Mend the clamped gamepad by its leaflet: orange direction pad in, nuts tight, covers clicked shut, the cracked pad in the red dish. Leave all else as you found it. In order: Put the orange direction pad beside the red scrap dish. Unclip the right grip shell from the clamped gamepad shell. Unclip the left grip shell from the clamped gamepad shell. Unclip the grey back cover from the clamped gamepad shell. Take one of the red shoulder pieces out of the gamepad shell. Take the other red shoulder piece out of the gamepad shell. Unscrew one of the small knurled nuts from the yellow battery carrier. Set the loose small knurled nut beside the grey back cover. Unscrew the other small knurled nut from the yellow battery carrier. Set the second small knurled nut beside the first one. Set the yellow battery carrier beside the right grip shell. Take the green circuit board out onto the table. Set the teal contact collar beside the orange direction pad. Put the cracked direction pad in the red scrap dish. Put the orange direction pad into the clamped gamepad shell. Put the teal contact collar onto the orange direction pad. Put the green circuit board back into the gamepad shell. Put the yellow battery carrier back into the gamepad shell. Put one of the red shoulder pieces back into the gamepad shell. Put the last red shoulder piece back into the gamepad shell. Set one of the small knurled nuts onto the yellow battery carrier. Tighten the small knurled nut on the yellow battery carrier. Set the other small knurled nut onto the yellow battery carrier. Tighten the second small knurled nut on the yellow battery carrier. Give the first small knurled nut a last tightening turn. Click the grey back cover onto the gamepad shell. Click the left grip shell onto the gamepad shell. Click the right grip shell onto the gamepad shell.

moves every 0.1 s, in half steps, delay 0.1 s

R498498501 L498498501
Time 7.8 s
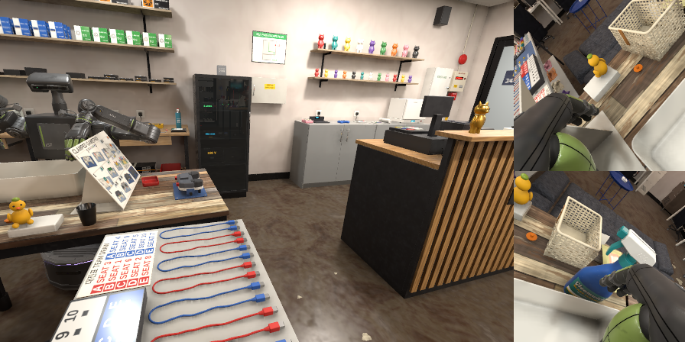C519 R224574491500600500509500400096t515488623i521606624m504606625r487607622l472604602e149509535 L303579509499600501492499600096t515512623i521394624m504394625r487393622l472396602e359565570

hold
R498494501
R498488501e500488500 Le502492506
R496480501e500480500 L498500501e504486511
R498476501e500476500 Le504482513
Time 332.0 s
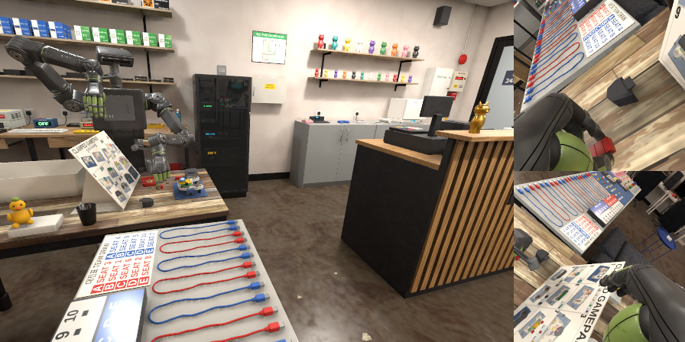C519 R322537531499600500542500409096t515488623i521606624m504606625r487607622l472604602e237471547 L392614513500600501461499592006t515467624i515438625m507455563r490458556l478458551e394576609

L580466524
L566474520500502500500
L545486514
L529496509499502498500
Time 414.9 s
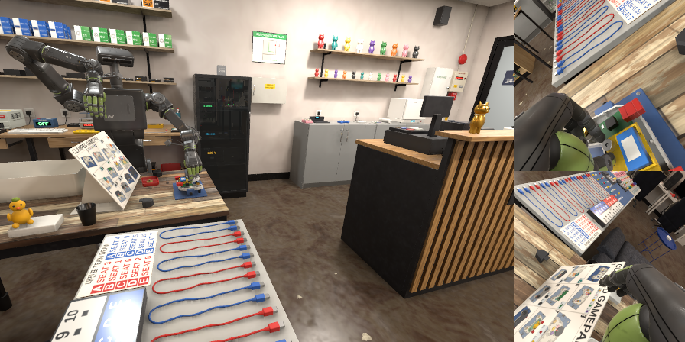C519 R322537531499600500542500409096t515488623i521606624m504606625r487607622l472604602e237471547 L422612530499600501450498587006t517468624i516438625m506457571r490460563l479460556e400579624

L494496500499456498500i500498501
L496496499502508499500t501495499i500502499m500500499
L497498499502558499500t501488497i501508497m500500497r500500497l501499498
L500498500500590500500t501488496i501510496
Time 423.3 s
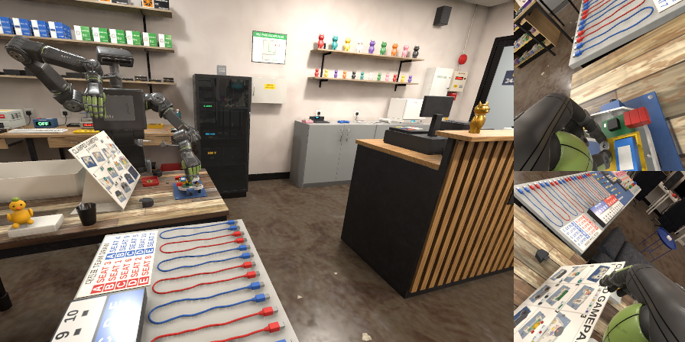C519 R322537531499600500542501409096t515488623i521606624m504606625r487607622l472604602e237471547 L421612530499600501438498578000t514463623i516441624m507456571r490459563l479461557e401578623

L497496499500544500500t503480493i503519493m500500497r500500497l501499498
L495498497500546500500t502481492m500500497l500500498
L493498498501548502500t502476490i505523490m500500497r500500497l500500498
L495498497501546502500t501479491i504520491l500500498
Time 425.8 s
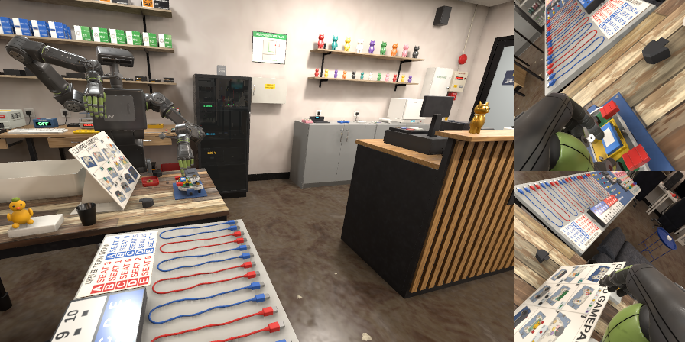C519 R322537531499600500542500409096t515488623i521606624m504606625r487607622l472604602e237471547 L409605537500600501466499594015t515474625i515433626m506457573r490459564l478461559e406575632

L426506548500474500500
L436512541500476500500
L444518534500480500500r500500501
L453526529501484502500
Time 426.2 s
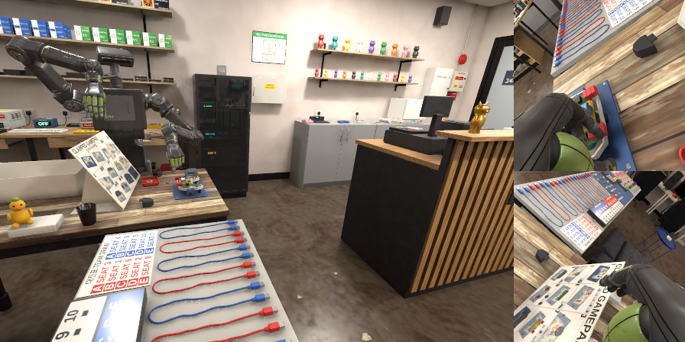C519 R322537531499600500542500409096t515488623i521606624m504606625r487607622l472604602e237471547 L395607547500600501449499586015t515474625i515432626m506456574r490459565l478461560e402581638

L462536524503486501500
L468544519502488499500e483518512
L479546513e486514515
L488542508500496500500e488514515
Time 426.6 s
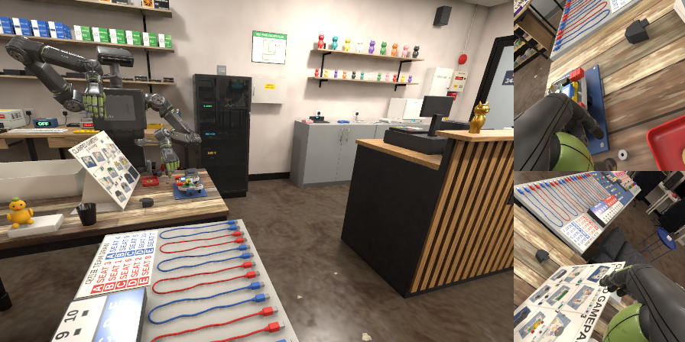C519 R322537531499600500542500409096t515488623i521606624m504606625r487607622l472604602e237471547 L387616551500600502440499580015t515474625i515432626m506456574r490459566l478461560e397586640

L495526504
L496508501
hold
hold
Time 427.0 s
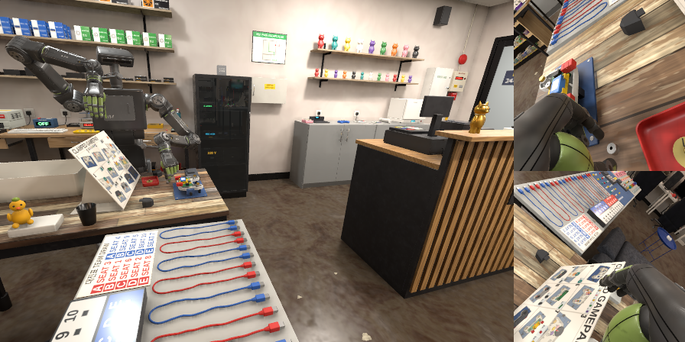C519 R322537531499600500542500409096t515488623i521606624m504606625r487607622l472604602e237471547 L386621552500600502439498579015t515474625i515432626m506456574r490459566l478461560e396588642

L500504500
L499508498499502498500
L497510499
L498510501
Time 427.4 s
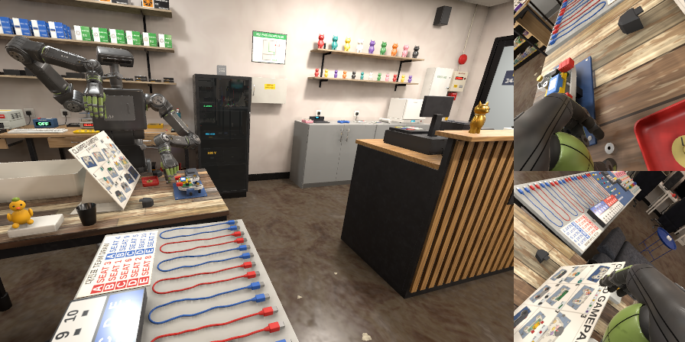C519 R322537531499600500542500409096t515488623i521606624m504606625r487607622l472604602e237471547 L386623552500600502440499580015t515474625i515432626m506456574r490459566l478461560e395588642

L498510501
L498510501
L498508501
L499508503
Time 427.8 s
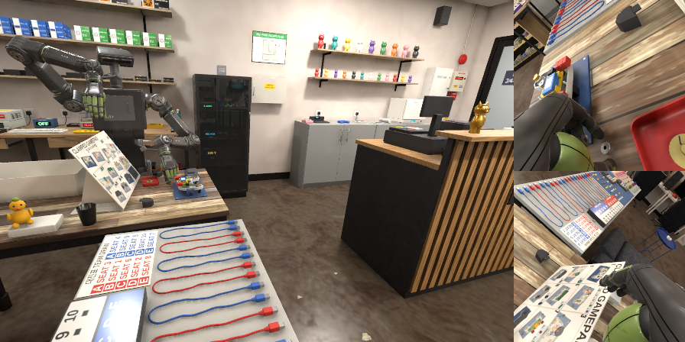C519 R322537531499600500542500409096t515488623i521606624m504606625r487607622l472604602e237471547 L386625552500600501440499580016t515475625i515432626m506456574r490459566l478461560e395589643

L501508502500500500500
Lt500494500i500506500
hold
Li500506500
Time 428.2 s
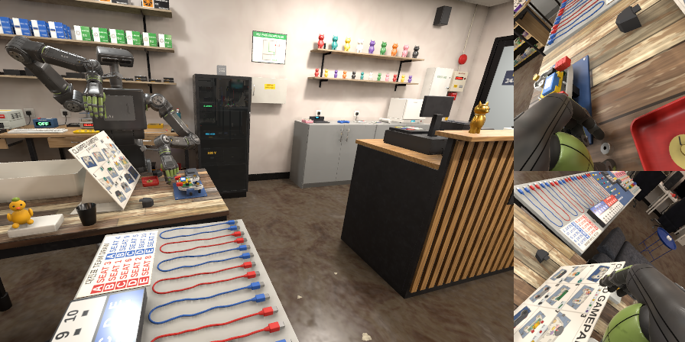C519 R322537531499600500542500409096t515488623i521606624m504606625r487607622l472604602e237471547 L386625551500600501440499580015t515475625i515434626m506456574r490459566l478461560e395589643

Lt501492499i501506500
Lt501491499i501506500
Li501506500
Lt501491499i501507500
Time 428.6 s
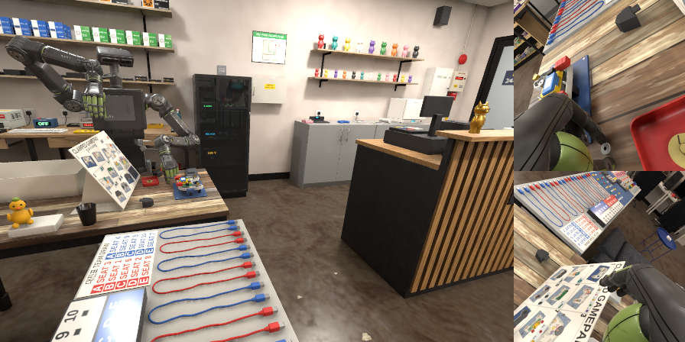C519 R322537532499600500542500409096t515488623i521606624m504606625r487607622l472604602e237471547 L386624552500600501440499580008t515471625i516442626m506456574r490459566l478461560e395589643

Lt500492499i501507499
Lt500494498i500504498
Lt501490497i501508497m500500498r500500498l501500498
Lt501486495i502512495m500500497r500500497
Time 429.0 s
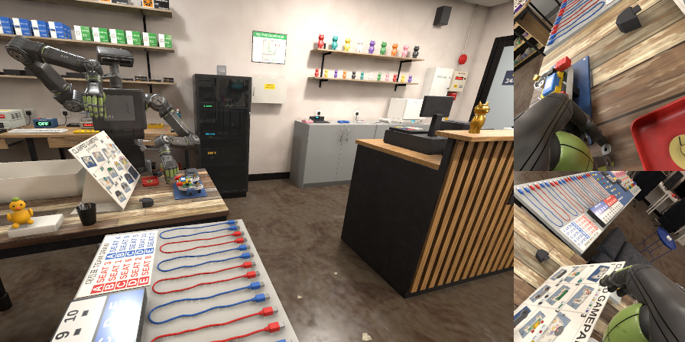C519 R322537531499600500542500409096t515488623i521606624m504606625r487607622l472604602e237471547 L386624551500600501440499580005t515469625i516444626m506456574r490459566l478461560e395589643

Lt501486496m500500497l501500497
Lt501486496m500500497r500500497
Lm500500497r500500497l501500498
Lm500500497l500500498
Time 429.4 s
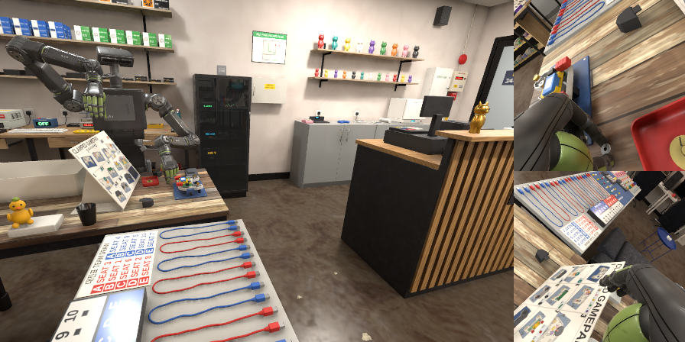C519 R322537531499600500542500409096t515488623i521606624m504606625r487607622l472604602e237471547 L386625551500600501440500580003t515468625i516445626m506456570r490460562l479461557e395589643

Lm500500497r500500497l500500498
hold
Lm500500497r500499497l500499498
hold
L499498504
L499482504m500500497r500499498l500499498
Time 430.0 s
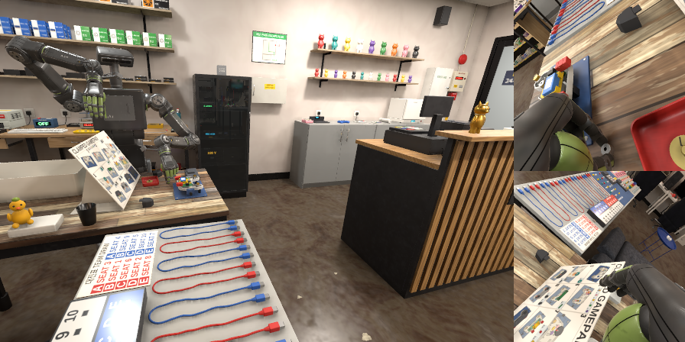C519 R322537531499600500542500409096t515488623i521606624m504606625r487607622l472604602e237471547 L386625551500600501440500580004t515468625i516445626m506456566r490459558l479460553e395589643

L506462500
L513450494
L524450490m500499499r499499499
L535454486
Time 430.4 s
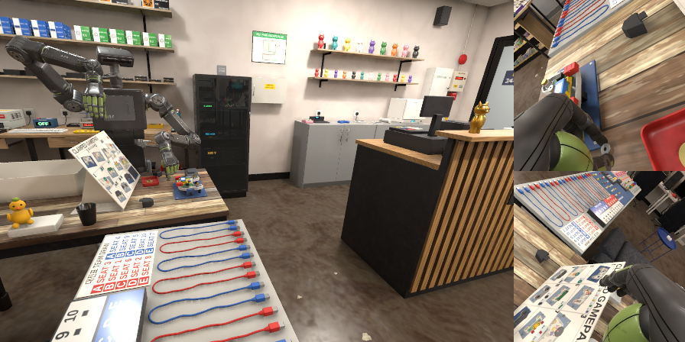C519 R322537531499600500542501409096t515488623i521606624m504606625r487607622l472604602e237471547 L388618551500600501440499580003t515468625i516444626m506456563r490458556l478459551e396587641

L549458477
L562460471
L571464467
L579466465500500500500
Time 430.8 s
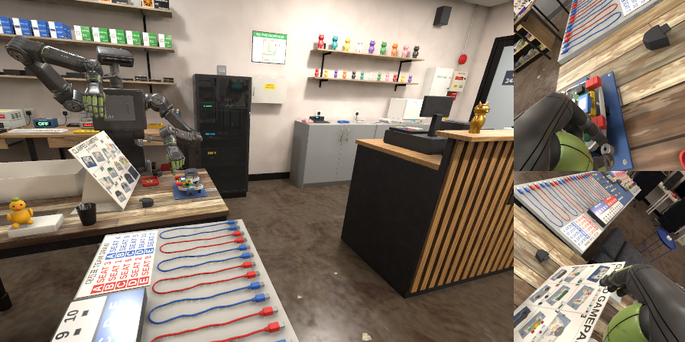C519 R322537531499600500542500409096t515488623i521606624m504606625r487607622l472604602e237471547 L398609546500600501440499580004t515468625i516444626m506455563r490458556l478459551e401582637

L573474467
L561486473500500500500
L544504481
L527518487
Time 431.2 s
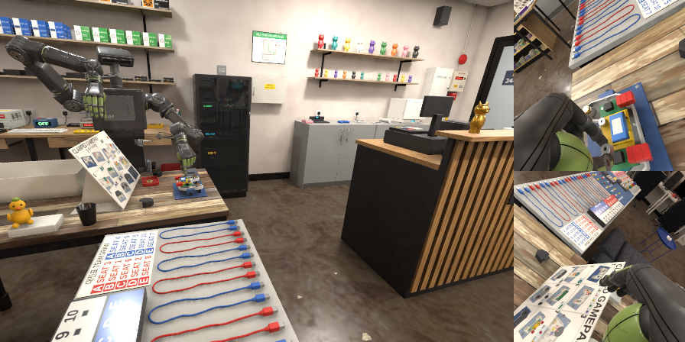C519 R322537531499600500542500409096t515488623i521606624m504606625r487607622l472604602e237471547 L414605539499600502440498580004t515468625i516444626m506455563r490458556l478459551e404577631

L513520494
hold
hold
hold
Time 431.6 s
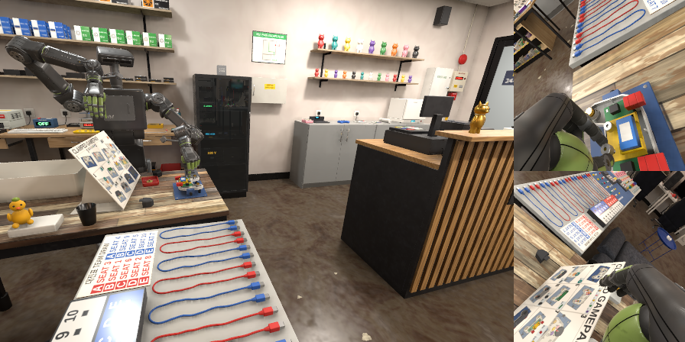C519 R322537531499600500542500409096t515488623i521606624m504606625r487607622l472604602e237471547 L418608537499600501440498580004t514468625i516444626m506455563r490458556l478459551e404577631

hold
hold
L496498501
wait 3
L499502498
L503506497499498498500t503487497r500499500
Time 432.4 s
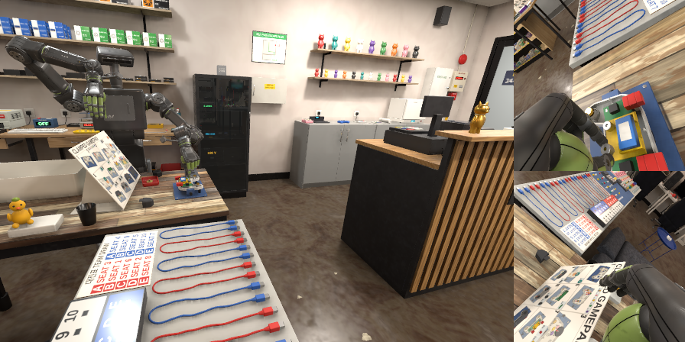C519 R322537531499600500542500409096t515488623i521606624m504606625r487607622l472604602e237471547 L418608537499600501440499580004t515468625i516444626m506455563r490458556l478459551e403578631

L501506497
L500508500
L498508501500500500500
L498508501
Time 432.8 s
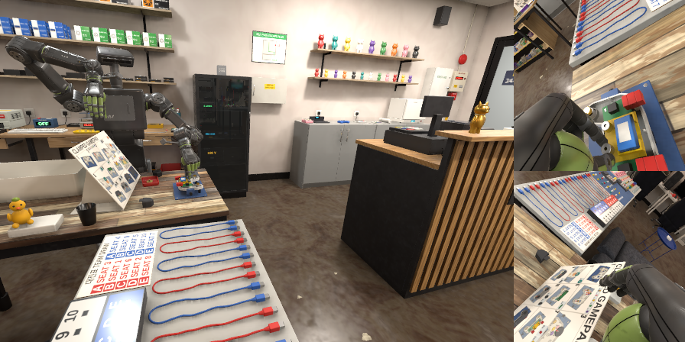C519 R322537531499600500542500409096t515488623i521606624m504606625r487607622l472604602e237471547 L419611537500600501439499579004t516468625i516444626m506455563r490457556l478459551e403578630

L498504501
L498502501
hold
hold
L496502499500538500500t501490497i502509497
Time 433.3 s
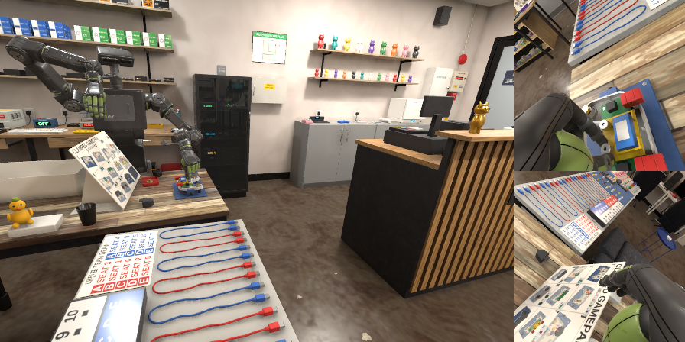C519 R322537531499600500542500409096t515488623i521606624m504606625r487607622l472604602e237471547 L419612537500600501439499579004t516468625i516444626m506455563r490457556l478459551e403579631

L496502499503578501500t500497499i500503499
L496502499501594502500t501501500i500499500
L496502499501588502500
L497500503500556500500t501503500i500497500
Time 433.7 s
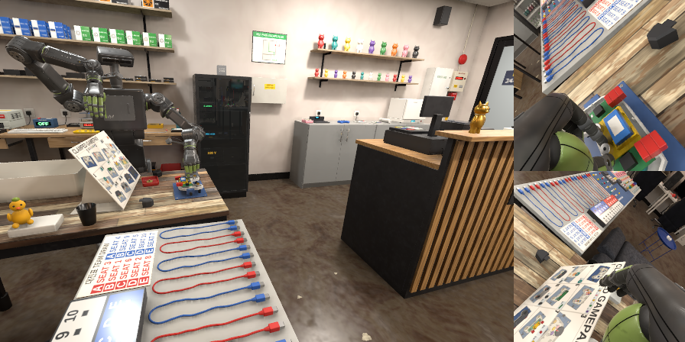C519 R322537531499600500542500409096t515488623i521606624m504606625r487607622l472604602e237471547 L419612536500600502480498598005t515469625i516444626m506455563r490457556l478459551e407574633

L498500507500516500500t500501500i500499500
L501500508500462500500t499506500i499491500m500500502r500501501l500501501e477534506
L503500509500416500500t499500500i499494500m500500503r500500503l500501503e458558500
L500500506500394500500t499499500i499494500m500500502e452554484
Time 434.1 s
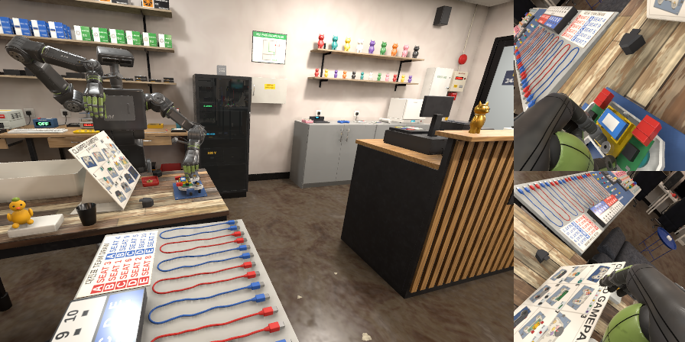C519 R322537531499600500542501409096t515488623i521606624m504606625r487607622l472604602e237471547 L419611537500600502492498600009t516472625i516441626m506455563r490457556l478459551e407574633

L494498502499394498500t500493499i499500500m500502510r500502509l501502507
L494496500499428498500t500493498i500505499m500502509r500503507
L496498499499478498500t501489497i502511497m500501505r500502503l501500502
L497498499502534499500t502486496i503516495m500500497r500500497l501499498
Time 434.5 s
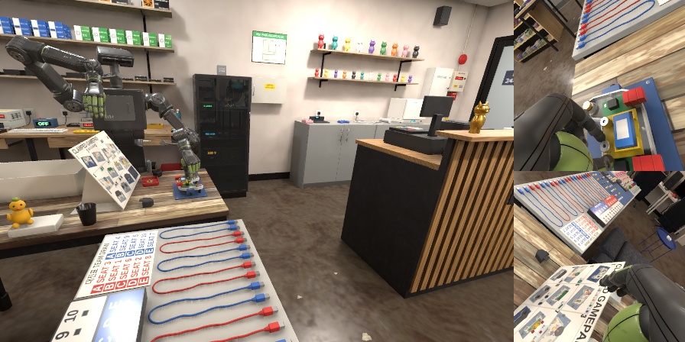C519 R322537531499600500542500409096t515488623i521606624m504606625r487607622l472604602e237471547 L419612538499600501432498573006t514468624i515438625m507457572r490459564l478461558e398583629

L498498501502578499500t502489496i502511496m500500497r500500497
L498498501501598502500t501492498i501508498m500500497r500500497l501499498
L497498499501602502500t501492497i501509497m500500497r500500497l500500498
L497498499501602502500t501491497i502511496l500500498
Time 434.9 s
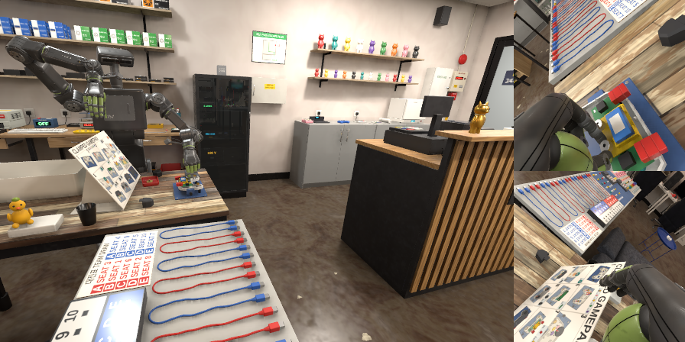C519 R322537531499600500542500409096t515488623i521606624m504606625r487607622l472604602e237471547 L419612537500600502471498596001t515464623i516441625m507457570r490460562l479460556e403578633

L497498499499598503500t501492497i502510496l500500498
L497498499499566503500t500496499i500504499m500500501r500499500l501500500
L498498501498522501500t500501500i500499500r500500501l500500501
L499498504499470498500t500502500i500496500
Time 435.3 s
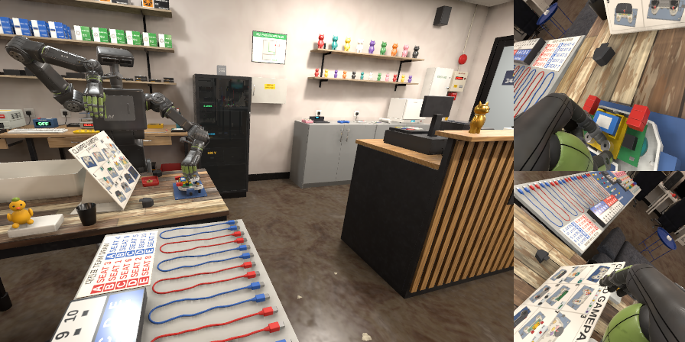C519 R322537531499600500542501409096t515488623i521606624m504606625r487607622l472604602e237471547 L419612536499600501535499594001t515465623i516442624m507457567r490460560l479460554e407572627

L504498505501428497500t500502500m500500501r500500501l500500501e493522534
L502498506500408500500i499498500
L499498504497402499500t500502501i499496501m500500503r500500503l501501503
L494498502499400498500t500499500i499499500m499500505r500500505l501501504
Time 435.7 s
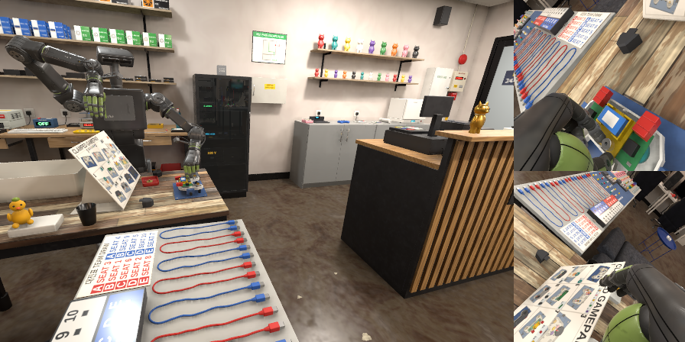C519 R322537531499600500542500409096t515488623i521606624m504606625r487607622l472604602e237471547 L420612537499600502494498600005t515467623i516438624m507457569r490460561l478460555e406575633

L490496501499398498500t501493499i501505499m499500502r500500502l500500502
L491496499499424498500t501488497i501510497m500500497r500499498l500499498
L493496498t501488496i502512496m500500497r500500497l501500497
L495496497500520500500t502488496m500500497r500500497l501499498
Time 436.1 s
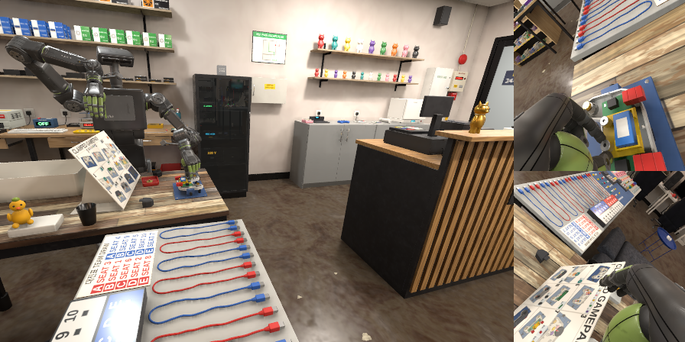C519 R322537531499600500542501409096t515488623i521606624m504606625r487607622l472604602e237471547 L419612538499600501432499574002t515465623i516440624m506457571r490459564l479460557e399582629

L497498499501568502500t503488496i502510497m500500497r500500497l501499498
L497498499501592502500l500500498
L497496497501598502500t503493499i501506499m500500497r500500497l500500498
L495498497500598500500t502492498i501508498m500500497l500500498
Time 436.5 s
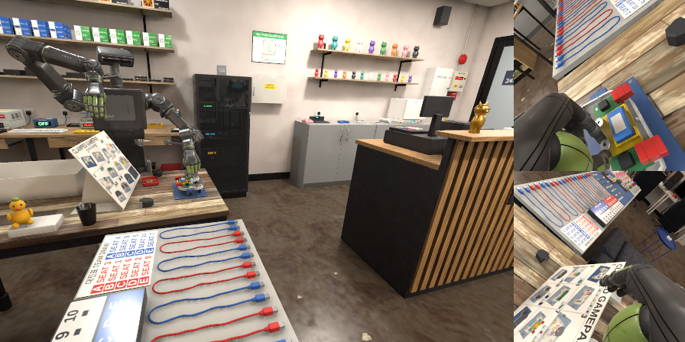C519 R322537532499600500542500409096t515488623i521606624m504606625r487607622l472604602e237471547 L419612538499600502465498594000t515463623i516441624m506457567r490459560l479460554e404578633

L495498497500596500500t502490497i501510497m500500497r500499498l500499498
L496498499501580502500t501493498i501506498m500500499l500500499
L496498499499544503500t500499500i500501500m500500501r500500501l500500501
L498498501498498501500t500502500i500498500m500500502
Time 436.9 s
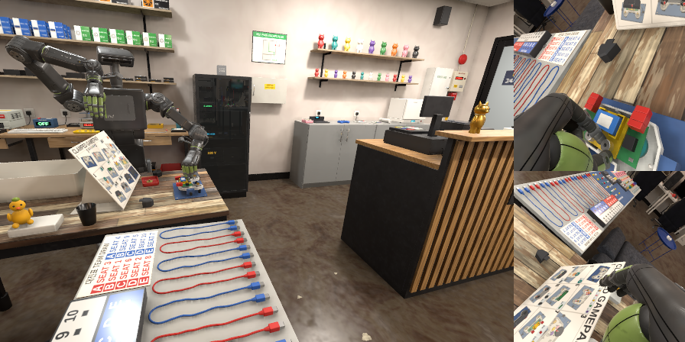C519 R322537531499600500542500409096t515488623i521606624m504606625r487607622l472604602e237471547 L419612537500600502531498595000t515464624i516441624m507457564r490459558l479459552e407571628

L501498504500448500500t500502500i500497500
L502498506501416497500e486532534
L500498506499404498500
L497498505497400499500i499498501m500500508r500500507l500502506
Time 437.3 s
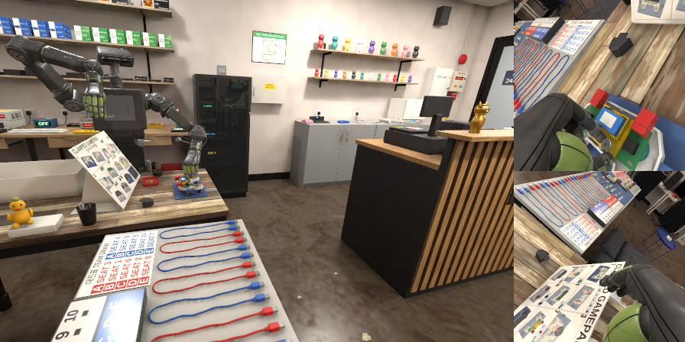C519 R322537531499600500542500409096t515488623i521606624m504606625r487607622l472604602e237471547 L419612537500600502503498600004t515466624i516438624m507457566r491459559l478459553e406574632

L494496502499398498500t501496499i500502500m500500507r499500506l500501505
L491496499499406498500t501491498i501507499m500499502r499500502l500500501
L493496498499444498500t502487496i502511496m500500497r500500497l501499497
L495496497499492498500t502486496i501511496
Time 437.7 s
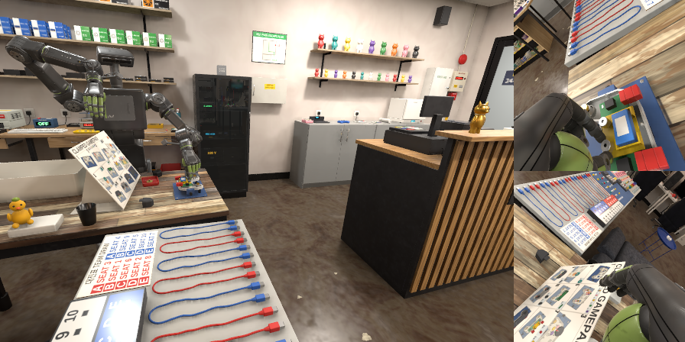C519 R322537531499600500542500409096t515488623i521606624m504606625r487607622l472604602e237471547 L419612538499600502436498577002t514465623i516440624m507457572r490459564l478461558e400581630

L495496497502546499500m500500497r500500497l501499498
L495496497503584501500t504486496m500500497r500500497l500499498
L497498497501598502500m500500497l500500498
L497498497499600503500i502511497m500500497r500499497l500500498
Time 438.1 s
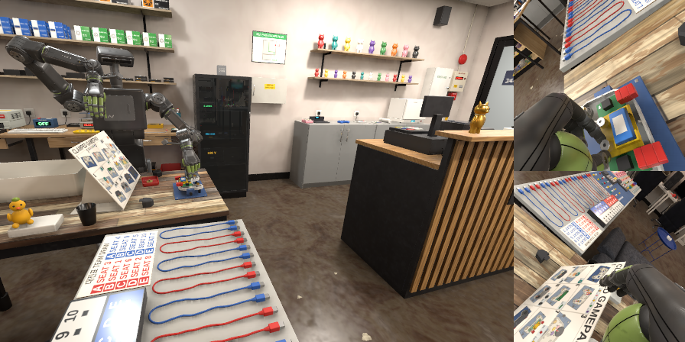C519 R322537531499600500542500409096t515488623i521606624m504606625r487607622l472604602e237471547 L419612538500600503456498590000t513463623i516441624m507456568r490459560l479459554e403579632

L495498497501598502500m500500497l500499498
L495498497501594502500t503489496i502510497l500499499
L495498497499564503500t501495499i501504499m500500501r500500501
L496498499498522501500t500501500i500499500r500501501l500501501
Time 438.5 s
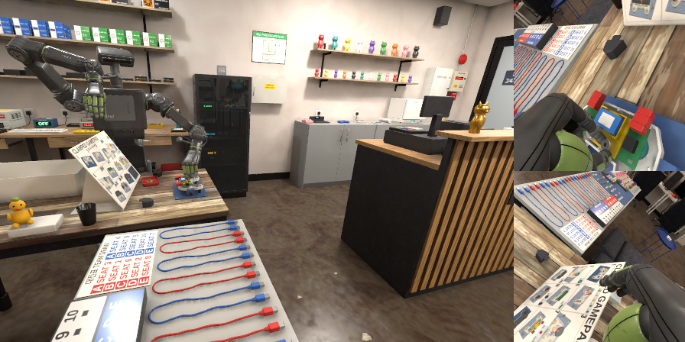C519 R322537531499600500542500409096t515488623i521606624m504606625r487607622l472604602e237471547 L419612537500600502526498596000t514463624i516441624m507456564r490459557l478459552e408571629

L497498503500470500500t500502500i500496500
L500498506500428500500e491528535
L500498506499406498500e479540530
L500498506499402498500t501503501i499497501m500500503r500500503l501501502
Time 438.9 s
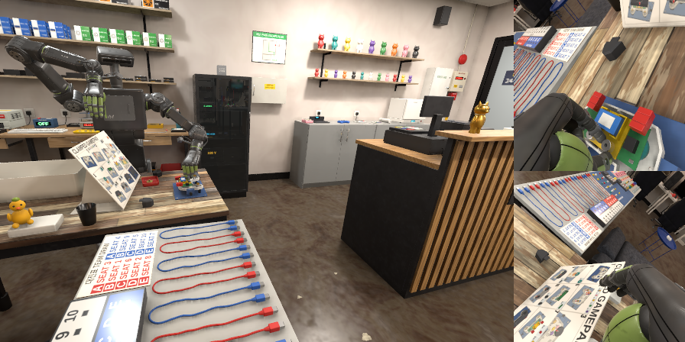C519 R322537531499600500542500409096t515488623i521606624m504606625r487607622l472604602e237471547 L419612537499600502512498599004t514466624i516438624m507456566r490460558l478460553e407573631

L497496505499400498500t501501500i499498501m499500508r500500508l501501507
L492496501499398498500t501493498i500504499m499500506r500500506l501501505
L491496499499424498500t501487496i501510497m500499500r500499500l500499500
L496496499499466498500t502485495i502512496m500500497r500500497l501500497
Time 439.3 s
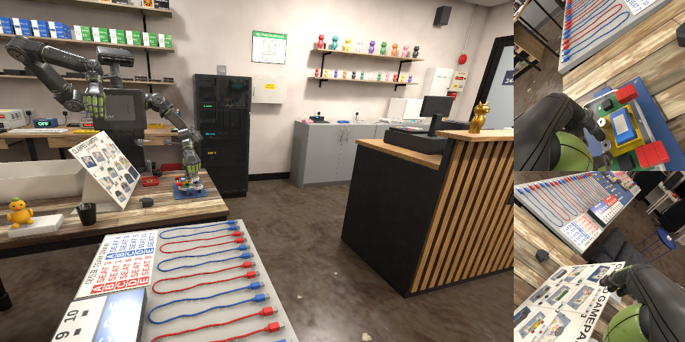C519 R322537531499600500542500409096t515488623i521606624m504606625r487607622l472604602e237471547 L419612538499600501442498581005t515466624i516437625m506457572r490460564l479461558e400581631

L498496501502518499500t503486496i502510497m500500497l501500498
L499498498502568499500m500500497r500500497l500499498
L499498498502594499500i501510497m500500497l500500498
L499498498500598500500m500500497r500500497l500500498
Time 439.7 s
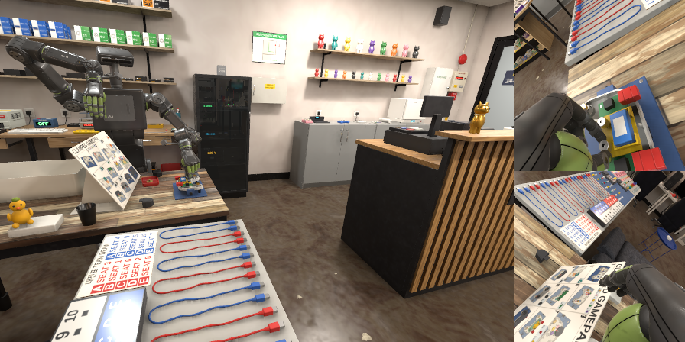C519 R322537531499600500542500409096t515488623i521606624m504606625r487607622l472604602e237471547 L418612538499600502449498586001t514464624i517440624m506456568r491460561l479460555e401580632

L499498498501596502500m500500497r499499497l500499498
L499498498501596502500m500500497l500499498
L499498498499582503500t501492497i501506498m500500499r500500499l500500499
L497498499498544501500t499498500i500501500m500500501r501501501l500501501
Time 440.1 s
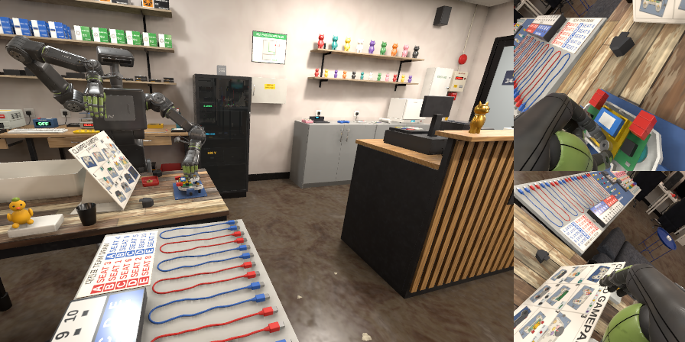C519 R322537531499600500542500409096t515488623i521606624m504606625r487607622l472604602e237471547 L419612537500600502518498598001t515464624i516440624m506456564r490459558l479459552e407573630

L497498499t499502500i500498500m500500502
L498498501t499502500i500497500
Lr500500501
hold
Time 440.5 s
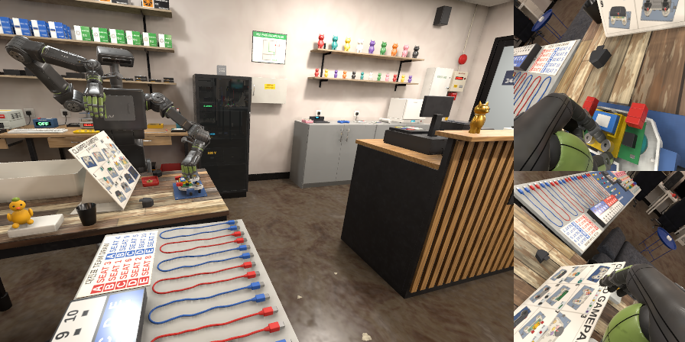C519 R322537531499600500542500409096t515488623i521606624m504606625r487607622l472604602e237471547 L419612536500600501537499593004t515466624i516439624m506456566r491460558l478460553e407571627

hold
L499498503500458500500
L499498504500418500500e488530540
L498496507499404498500t500501500m500500501e477542531
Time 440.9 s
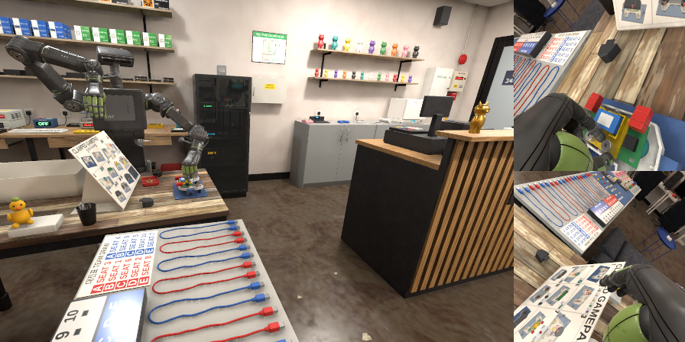C519 R322537531499600500542501409096t515488623i521606624m504606625r487607622l472604602e237471547 L419612537499600502517498599005t515467624i516438624m506456566r491460559l478460553e407572629

L498496507499402498500t501502500i499498501m500500509r499500507l501501506
L495496504499400498500i499500501m500500508
L491496499499400498500t500499500
L491496499499432498500i500503500l500500502
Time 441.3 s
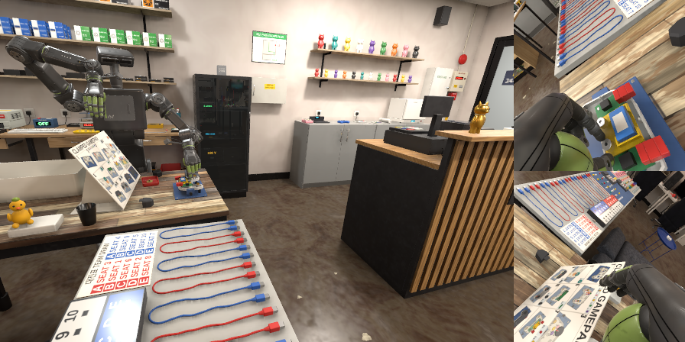C519 R322537531499600500542500409096t515488623i521606624m504606625r487607622l472604602e237471547 L419612538499600501447498585007t515468624i515436625m507457573r490460565l479461558e402580633

L496496499t500499500i500501500
L498498501502530499500t501495499i500505499m500500499r500500499l500500499
L498500501502576499500t502489497i502510497m500500497r500500497l500500497
L500498500500598500500t502485495i502514495l501500497
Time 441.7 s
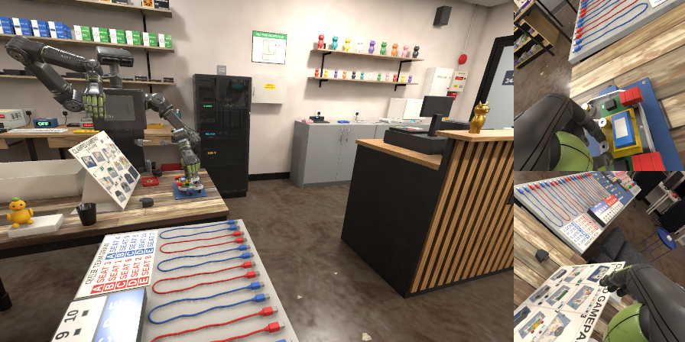C519 R322537531499600500542501409096t515488623i521606624m504606625r487607622l472604602e237471547 L418612537500600502444498583003t515466624i516439625m507456573r490460566l479461559e399582630

L500498500501602502500t501487496m500500497r500500497
L499498498501602502500m500500497r500500497l501499497
L497498499499600503500t500489496i502511496l500500498
L499496498498570501500t500495499i501505499m500500499r500500499l500500499
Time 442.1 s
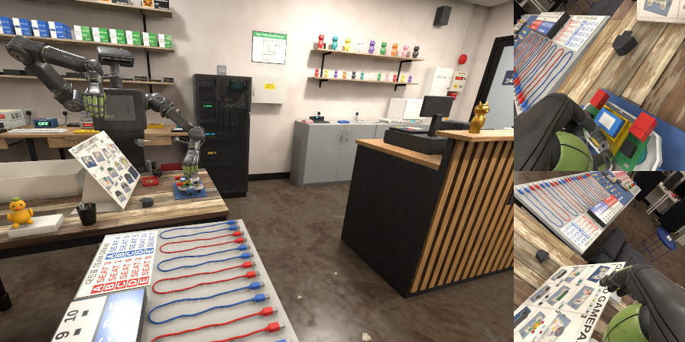C519 R322537531499600500542500409096t515488623i521606624m504606625r487607622l472604602e237471547 L419612537500600502515498599001t516464624i516440624m507456569r490460562l479461555e406574632

Lt500500499i500499500m500500502r500500502l500500502
L503496501500476500500t500502500i500497500r500500502l500500502
L503498503500432500500e494522532
L502498506499408498500
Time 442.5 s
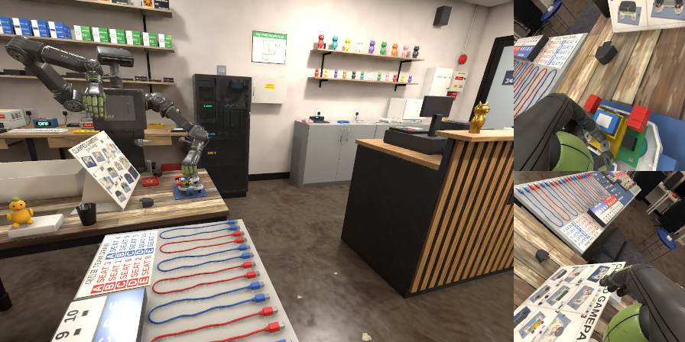C519 R322537531499600500542501409096t515488623i521606624m504606625r487607622l472604602e237471547 L419612537500600502522498598004t516466624i516438624m507456571r490460563l479461557e407572629

L498496507497402499500
L497496503497400499500i499498501m499500503r500500503l500500503
L491498499500398500500t500495499i500503500m500501502r500500502l500500502
L490496497500420500500t499500501i499501501m500500503r500500503l500500502
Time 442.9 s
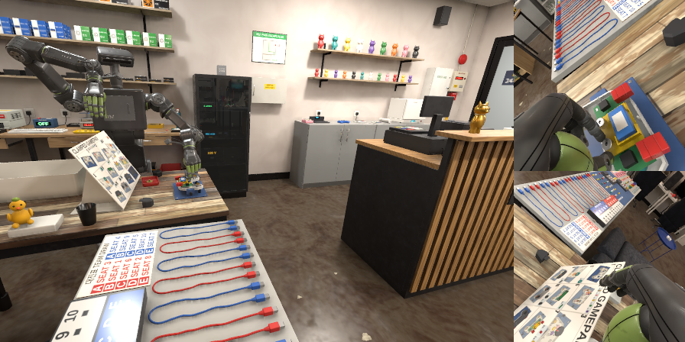C519 R322537531499600500542500409096t515488623i521606624m504606625r487607622l472604602e237471547 L419612538499600501451499587005t516466624i516437625m506456572r490460564l479461558e403578634

L493496498499462498500t499503501i500503501r500500501
L496496499502514499500t501498499i500502499m499500500
L498500501503564501500t502490497i502508497m500500497r500500497l501499498
L500500500500592500500t501500500i500501500m499500500r500499500l501500500
